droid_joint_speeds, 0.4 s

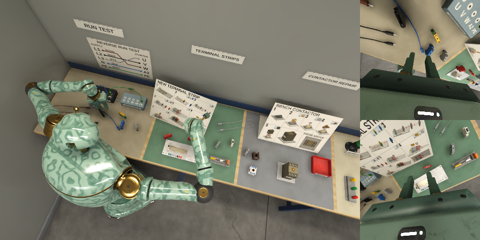R joints 109 65 -92 112 -119 93 -160, 489 -293 314, 36 13 -93, 3 -99 -13, 34. L joints 50 77 -52 135 -122 98 -113, 314 274 175, -2 -23 -97, 68 -72 16, 28. Torso joints 394. Base. Camera 44 -457 1415, 36 21 -91, 58 -82 4

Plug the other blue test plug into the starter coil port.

[0.00, 0.00, 0.00, 0.00, 0.00, 0.00, 0.00, 0.69, -0.58, -0.35, -0.03, -0.41, 0.54, -0.60, 0.58, 0.74, 0.000, 0.000, 0.000, 0.000]
